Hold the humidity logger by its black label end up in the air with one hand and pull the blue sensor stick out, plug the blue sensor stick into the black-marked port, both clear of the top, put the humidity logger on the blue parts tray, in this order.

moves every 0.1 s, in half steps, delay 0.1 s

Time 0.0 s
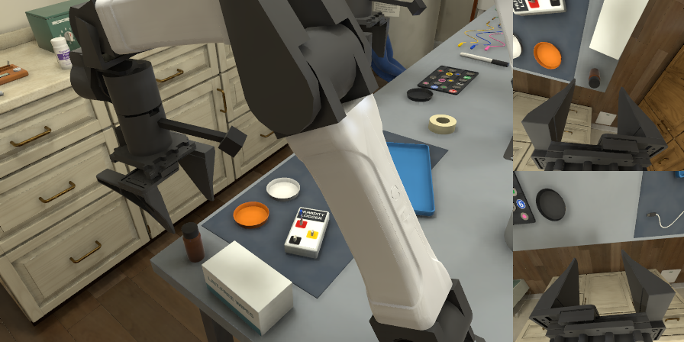C536 R561592468503600497439500421075 L471593351502600499439500421075

hold
R495500489499494503500 L502498499502502499500
R488498473499486507500 L505494498504506500494
R477498453497476512500 L509488496507512501500
R469494439496468515500 L513482494512516501496
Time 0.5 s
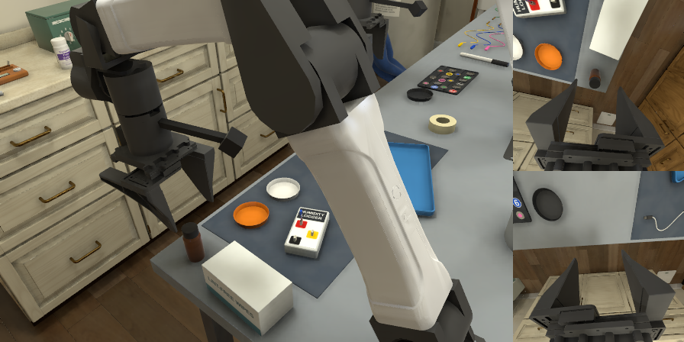C536 R559592464499600496445497416075 L471593350502600501437502423069

R464494433496462517500 L513478494515520504500
R465494430497460519500 L515478494515522504496
R466494428495460519500 L515478494515524504500
R465494426495460519500 L516478493515524504495
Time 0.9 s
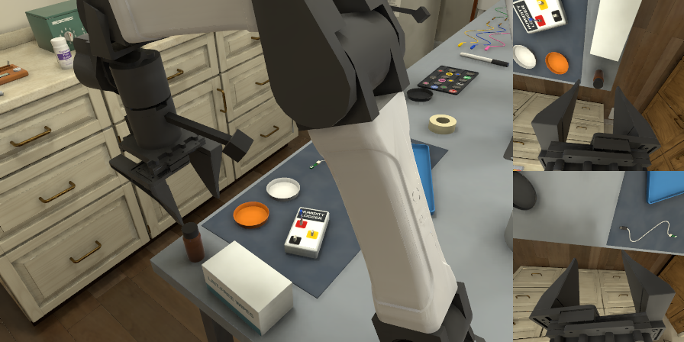C536 R552591451490599492468489406075 L474589350501600510426507433061

R464496424495460519500 L516478493517524504500
R464498422495458519500 L517476495517524504496
R464496424495458519500 L515478495517524504500
R465494426495460519500 L515478495515524504495
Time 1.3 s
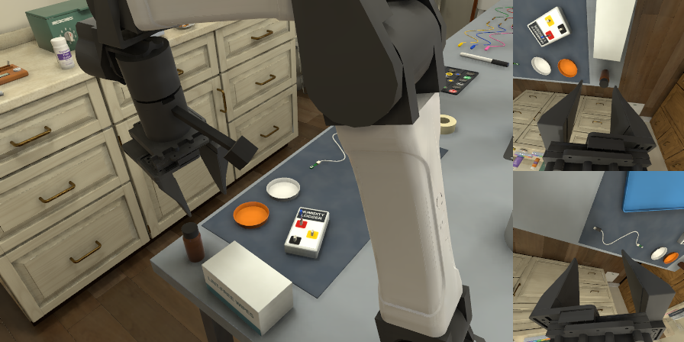C536 R545591437481597486495484401075 L477585348501598519417512446052

R466492428495460519500 L516480493515524504500
R467494429495460519500 L517482495517524504496
R465494426495460519500 L517484495517524504500
R463494425495460519500 L516484497517524504496
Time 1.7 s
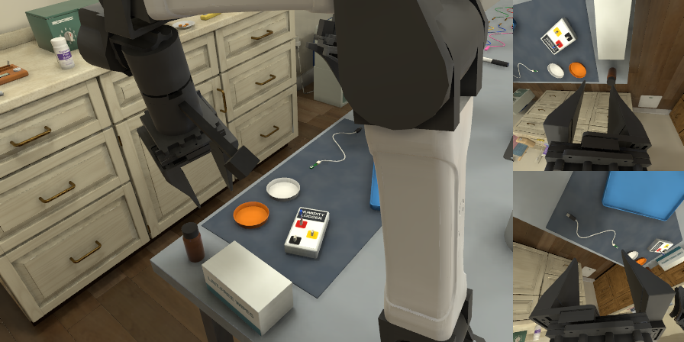C536 R539590424474594477522483404075 L480581347503596529409515461043

R462494423495460519500 L517486495515524504500
R463496425495458519500 L519488494517524504495
R463498427495460519500 L518488492517524504500
R465502426495460519500 L517490495517524504496
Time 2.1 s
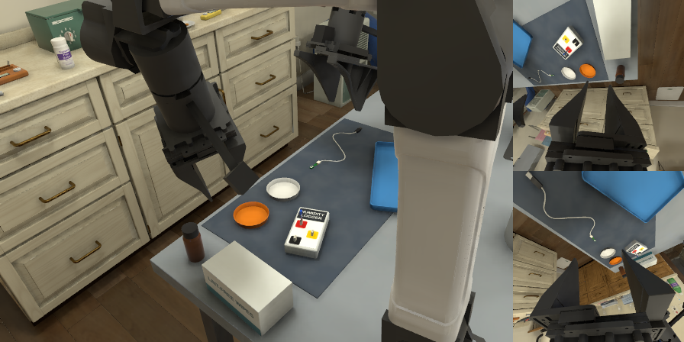C536 R532589410470590467548485413075 L484579346507593537404516477034

R466506423495460519500 L517492495515524504500
R464506422495458519500 L519494494515524504495
R464510424495460518500 L519494494515524504500
R466514423495460519500 L519496494517524504496
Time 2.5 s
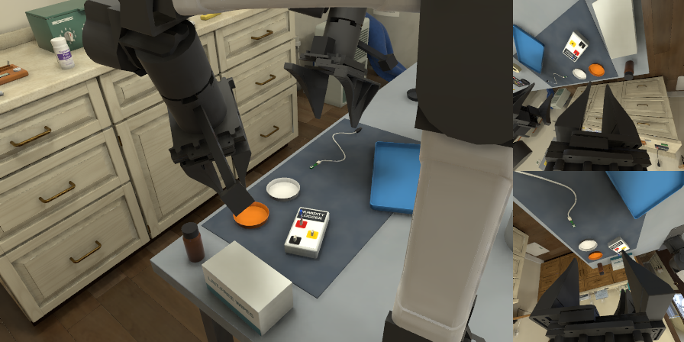C536 R526590397469585457569490429075 L487578345511589544401515493025

R468518422495460519500 L519496494516524502500
R467522425495460519500 L519496494514524503497
R468528427496460517500 L519496494514522503500
R466528428496460517500 L516496493512520503500
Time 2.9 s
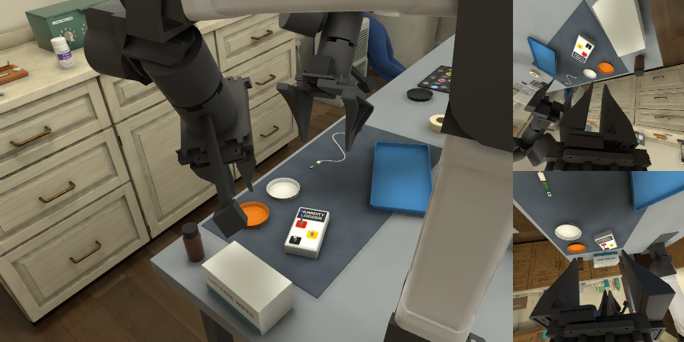C536 R520594383471580448586498449075 L490577344516585551401513510018

R470524437496466517500 L513498494512516501500
R476518451497474512500 L509498496507512501500
R486512469497484508500 L507500497504506500500
hold
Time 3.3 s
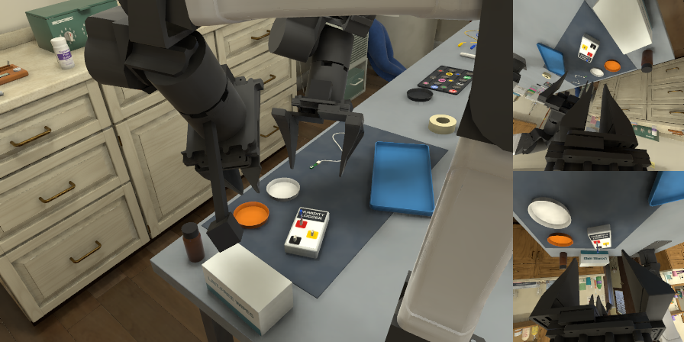C536 R516598374475577442593504464075 L492577343520582553402511519018

R497502493499496503500
hold
L502498499
R500514489497500499500
R502534479492502497500
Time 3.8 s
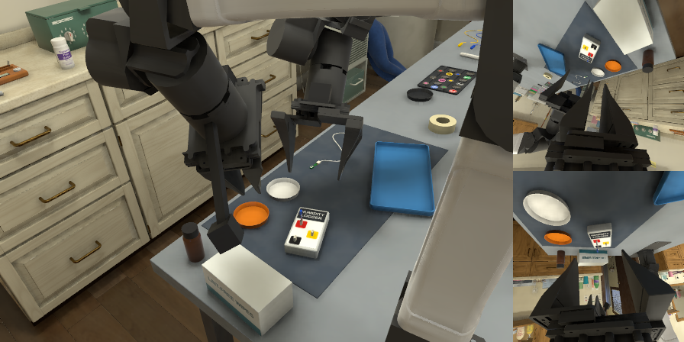C536 R515598374474577441594505465075 L492577343520582553402511519018

R503552472489502496500
R502560469489504494497
R500558470489504496500
R497552473490502498497
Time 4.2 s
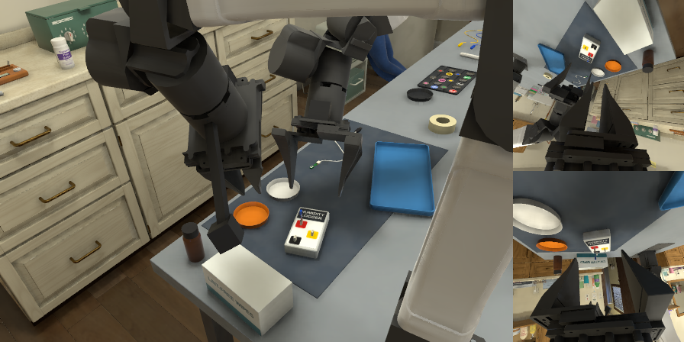C536 R515606369474573437593501463072 L492577343520582553402511519018

R499546478493500499500
R499540483
R501530487497500499500
R501520493
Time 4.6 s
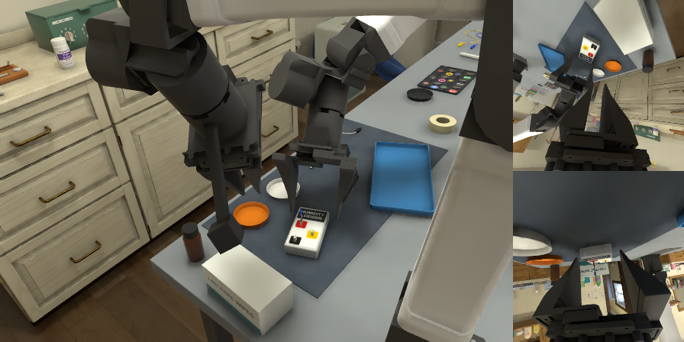C536 R514614365474571435593500462069 L492577343520582553402511519018

hold
hold
R505506496499500498460
R503506497498500496460
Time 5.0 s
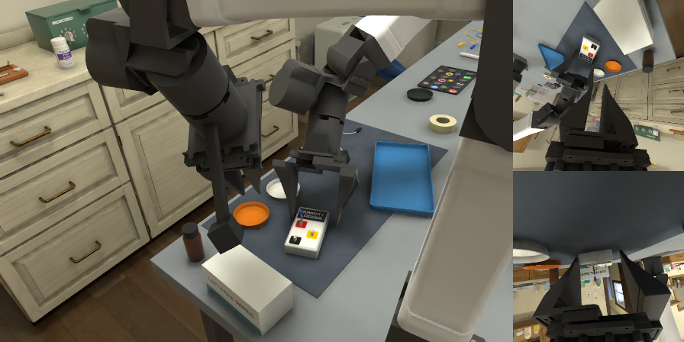C536 R514614365473571434593500462069 L492577343520582553402511519018

R504508498498500496460
R505506496499500498490
R505506496499498498490
R503490503499500498490 L512498512504506500500
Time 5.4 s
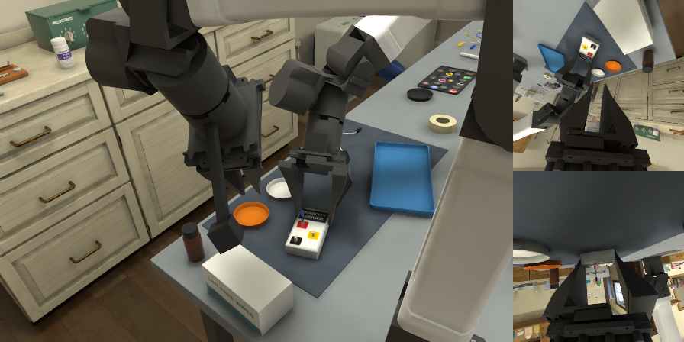C536 R514614365473570434593500462049 L492577343520582553402511519018

R502462505500502500500 L528498534509514500500
R505430511501506502500 L545500557514522503500
R505402517500508504500 L561502578517528504500
R517396534498514505500 L572502589519532505500
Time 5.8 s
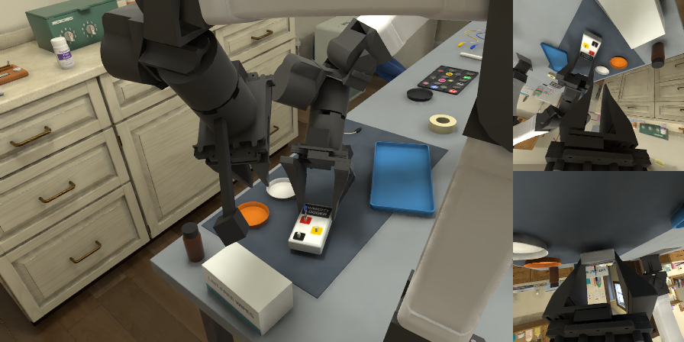C536 R516609367473572436592498460049 L498577351524579556405509529018

R535410555496522506500 L576498593521536504500
R553438571498530505500 L576498593521536504500
R565466578497532503500 L574500590521534502500
R559484570498530501500 L568506575516530502500
